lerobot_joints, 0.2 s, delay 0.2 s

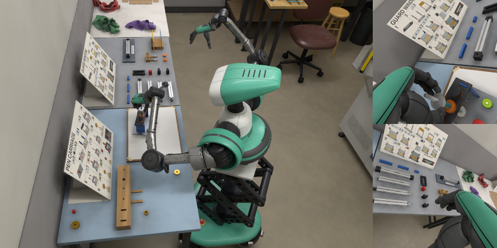R joints 126 93 -71 105 -87 97 -168, 404 -459 328, 0 1 -100, 100 0 0, 96, tips 15 -12 123, 21 106 124, 4 106 125, -13 107 122, -28 104 102. L joints 77 23 -56 105 39 -93 51, 555 0 142, 6 -3 -100, -98 20 -7, 25, tips 15 -28 124, 24 -68 125, 6 -68 125, -10 -43 56, -22 -41 51. Torso joints 199. Base. Camera -44 1011 1286, 21 -65 -73, -92 -38 6
{"right_j1.pos": 125.7, "right_j2.pos": 93.4, "right_j3.pos": -70.7, "right_j4.pos": 105.1, "right_j5.pos": -86.9, "right_j6.pos": 97.4, "right_j7.pos": -167.7, "right_grip.pos": 100, "right_thumb_x.pos": 15.0, "right_thumb_y.pos": -12.0, "right_thumb_z.pos": 123.1, "right_index_x.pos": 21.1, "right_index_y.pos": 105.7, "right_index_z.pos": 124.2, "right_middle_x.pos": 3.9, "right_middle_y.pos": 106.3, "right_middle_z.pos": 125.3, "right_ring_x.pos": -12.5, "right_ring_y.pos": 106.7, "right_ring_z.pos": 121.6, "right_little_x.pos": -28.1, "right_little_y.pos": 104.4, "right_little_z.pos": 102.2, "left_j1.pos": 77.0, "left_j2.pos": 22.9, "left_j3.pos": -56.4, "left_j4.pos": 105.0, "left_j5.pos": 39.3, "left_j6.pos": -92.8, "left_j7.pos": 50.7, "left_grip.pos": 26, "left_thumb_x.pos": 15.5, "left_thumb_y.pos": -27.6, "left_thumb_z.pos": 124.0, "left_index_x.pos": 23.6, "left_index_y.pos": -67.7, "left_index_z.pos": 125.0, "left_middle_x.pos": 6.1, "left_middle_y.pos": -67.8, "left_middle_z.pos": 124.8, "left_ring_x.pos": -10.0, "left_ring_y.pos": -43.2, "left_ring_z.pos": 55.7, "left_little_x.pos": -21.8, "left_little_y.pos": -41.5, "left_little_z.pos": 50.7, "t1.pos": 199.3, "forward.pos": 0.0, "left.pos": 0.0, "turn_left.pos": 0.0}

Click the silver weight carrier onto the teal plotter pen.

{"right_j1.pos": 125.7, "right_j2.pos": 93.3, "right_j3.pos": -70.7, "right_j4.pos": 105.1, "right_j5.pos": -87.0, "right_j6.pos": 97.4, "right_j7.pos": -167.7, "right_grip.pos": 100, "right_thumb_x.pos": 14.9, "right_thumb_y.pos": -12.0, "right_thumb_z.pos": 123.1, "right_index_x.pos": 21.1, "right_index_y.pos": 105.6, "right_index_z.pos": 124.3, "right_middle_x.pos": 3.9, "right_middle_y.pos": 106.3, "right_middle_z.pos": 125.3, "right_ring_x.pos": -12.6, "right_ring_y.pos": 106.7, "right_ring_z.pos": 121.6, "right_little_x.pos": -28.2, "right_little_y.pos": 104.3, "right_little_z.pos": 102.2, "left_j1.pos": 76.6, "left_j2.pos": 23.1, "left_j3.pos": -56.6, "left_j4.pos": 104.9, "left_j5.pos": 39.0, "left_j6.pos": -92.3, "left_j7.pos": 50.7, "left_grip.pos": 11, "left_thumb_x.pos": 16.9, "left_thumb_y.pos": -40.6, "left_thumb_z.pos": 120.4, "left_index_x.pos": 22.7, "left_index_y.pos": -60.1, "left_index_z.pos": 123.3, "left_middle_x.pos": 6.1, "left_middle_y.pos": -62.6, "left_middle_z.pos": 122.8, "left_ring_x.pos": -10.1, "left_ring_y.pos": -43.5, "left_ring_z.pos": 55.5, "left_little_x.pos": -21.4, "left_little_y.pos": -41.5, "left_little_z.pos": 50.7, "t1.pos": 199.3, "forward.pos": 0.0, "left.pos": 0.1, "turn_left.pos": 0.0}
